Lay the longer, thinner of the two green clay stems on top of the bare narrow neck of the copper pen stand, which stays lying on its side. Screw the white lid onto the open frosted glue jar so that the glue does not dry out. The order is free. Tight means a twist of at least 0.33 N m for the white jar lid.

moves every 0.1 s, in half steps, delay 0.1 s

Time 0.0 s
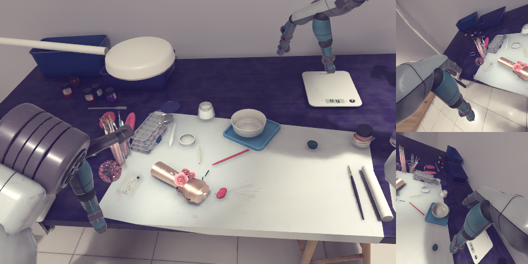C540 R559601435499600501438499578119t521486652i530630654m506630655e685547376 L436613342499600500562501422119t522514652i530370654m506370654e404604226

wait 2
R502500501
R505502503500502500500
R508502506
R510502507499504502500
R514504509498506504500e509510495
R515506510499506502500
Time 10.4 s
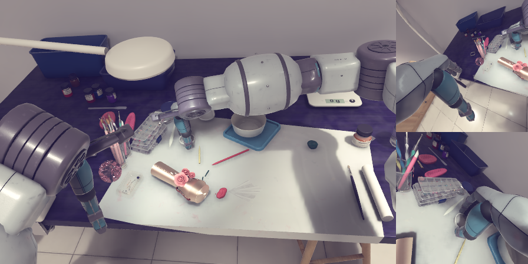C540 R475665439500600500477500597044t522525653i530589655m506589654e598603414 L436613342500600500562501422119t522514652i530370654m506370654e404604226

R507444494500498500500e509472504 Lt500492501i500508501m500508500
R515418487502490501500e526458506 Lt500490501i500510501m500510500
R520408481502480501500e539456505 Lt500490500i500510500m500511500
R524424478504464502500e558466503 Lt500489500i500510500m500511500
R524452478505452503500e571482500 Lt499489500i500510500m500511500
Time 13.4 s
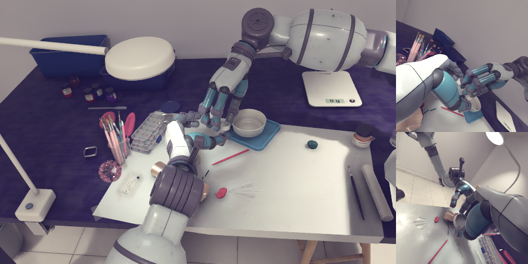C540 R504630412477594475437466430044t522524653i530588654m505588655e633603411 L497629406563535570573506432078t521491653i530393655m506393654e442671259

L523514526e523514526
L513508515e513508515
L505502504e505504504
Le502500501
hold
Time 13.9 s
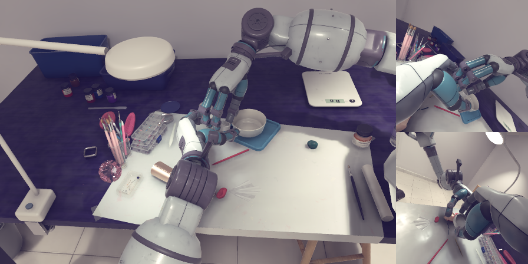C540 R504630412477594475437466430044t522524653i530588654m505588655e633603412 L501632411563534570573506432078t521491653i530393655m506393654e445672262

Lt500498500m500502500
L500502500t500494500i500504500m500505500
L502504501t500491500i500507500m500508500
Lt500489500i500510500m500510500
Lt500489500i500511500m500511500
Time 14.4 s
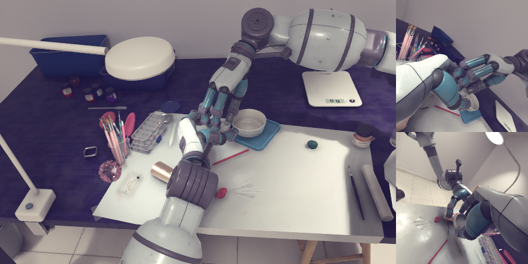C540 R504630412477594475437466430044t522524653i530588654m505588655e633603412 L502632411563535570573506432062t521483653i530400655m506401654e445673262

Lt500490500i500511500m500511500
Lt500491500i500511500m500511500
Lt500504500i500506500m500505500
Li500506500m500499500
Lt500496499i500502499m500501499
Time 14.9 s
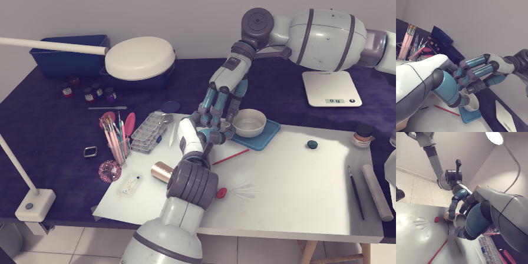C540 R504630412477594475437466430044t522524653i530588654m505588655e633603412 L501632411563535570573506432047t521480654i530413655m506411655e445673262

Rt499513498i499493499m501495498 Lt500491499i500504499m500503499
Lt501487498i500505498m500505499
Lt501490499i500506499
Lt501490499m500505499
Lm500506499
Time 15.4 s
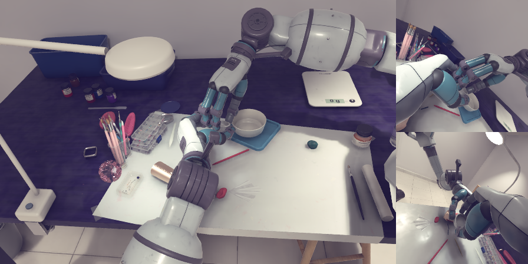C540 R504630412477594475437466430044t521524653i529589654m506588654e633603412 L502632411563535570573506432040t522475653i530418654m505411655e445673262

Rt501510498i500495499m500496499 Li500501500
Rt500503500i500498500m500499500
Rt500499500i500501500m500501500
hold
Rt500499500i500501500m500501500
Ri500501500m500501500
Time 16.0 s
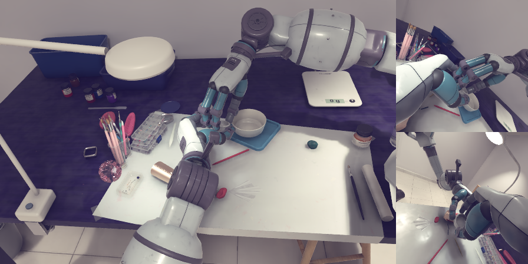C540 R504630412477594475437466430047t521523653i529590655m506590655e633603412 L502632411562535570573506432040t522475653i530418654m505411655e445673262

Rt500497500i500503500m500503500
Rt501494500i500507500m500508500 Lt499491499m501507498
Rt501492500i500510500m500511500
Rt501491500i500511500m500511500
Rt500494500
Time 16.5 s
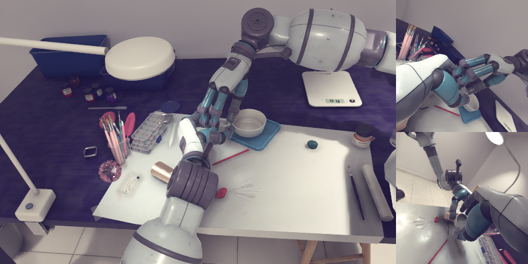C540 R504630412477594475437466430060t521517653i530597655m506598655e633603412 L502632411563535570573506432040t522475654i530418654m505410655e445673262

Rt500497500
hold
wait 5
R502498501
R507484508
R516466518 Lt498492498
